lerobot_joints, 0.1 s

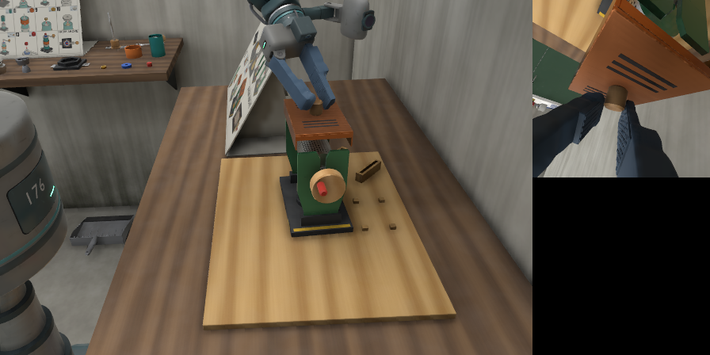R joints -20 47 92 113 -61 -48, 675 23 1068, 32 -74 -60, 91 41 -1, 21. Torso joints 307. Base. Camera 569 -651 1362, 1 84 -55, 100 -3 -4
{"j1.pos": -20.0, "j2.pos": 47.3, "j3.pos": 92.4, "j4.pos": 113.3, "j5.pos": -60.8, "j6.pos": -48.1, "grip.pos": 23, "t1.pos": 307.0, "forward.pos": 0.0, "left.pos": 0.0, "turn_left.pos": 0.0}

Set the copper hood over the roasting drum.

{"j1.pos": -20.4, "j2.pos": 48.3, "j3.pos": 92.1, "j4.pos": 112.7, "j5.pos": -61.6, "j6.pos": -47.3, "grip.pos": 10, "t1.pos": 307.1, "forward.pos": 0.0, "left.pos": 0.0, "turn_left.pos": 0.0}
